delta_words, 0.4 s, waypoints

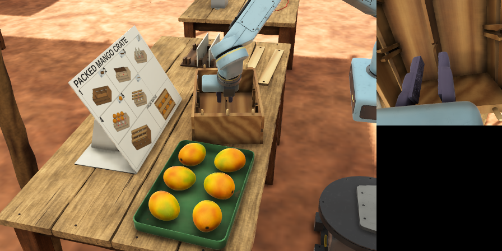R 95 605 1083, 3 92 39, 100 0 -6, 22. Camera 708, -2 54 84, 100 4 0

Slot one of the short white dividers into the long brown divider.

R left 2 up 40 away 88 tipnear 1 cw 2 tipleft 1 close 1
